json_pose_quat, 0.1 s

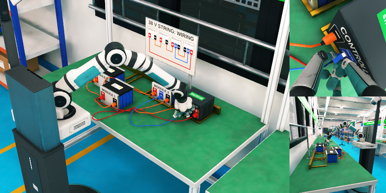R 681 -331 49, 45 12 -89, 13 -99 -6, 11, tips 0 -16 149, -20 6 93, 3 11 144, -10 9 143, -26 -8 108. Base. Camera -841 -1497 1394, 60 59 -54, 71 -71 1
{"arm": {"position": [0.681, -0.331, 0.049], "rotation": [0.046, -0.970, -0.057, -0.233], "gripper": 0.011, "thumb": [0.000, -0.016, 0.149], "index": [-0.020, 0.006, 0.093], "middle": [0.003, 0.011, 0.144], "ring": [-0.010, 0.009, 0.143], "little": [-0.026, -0.008, 0.108]}, "base": [0.000, 0.000, 0.000]}

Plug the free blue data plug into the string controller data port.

{"arm": {"position": [0.684, -0.332, 0.053], "rotation": [0.046, -0.968, -0.057, -0.239], "gripper": 0.000, "thumb": [0.000, 0.005, 0.135], "index": [-0.020, 0.007, 0.093], "middle": [0.000, -0.003, 0.136], "ring": [-0.006, 0.000, 0.138]}}
